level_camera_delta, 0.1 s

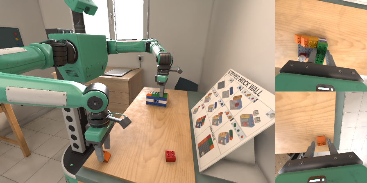R -121 365 346, 0 100 0, -19 0 -98, 44. L 146 312 738, 0 100 -1, -33 -1 -94, 31. Base. Camera 406, 0 37 93, 100 1 0

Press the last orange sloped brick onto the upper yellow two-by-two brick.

R502512499 L500514500500500501469 B500500500
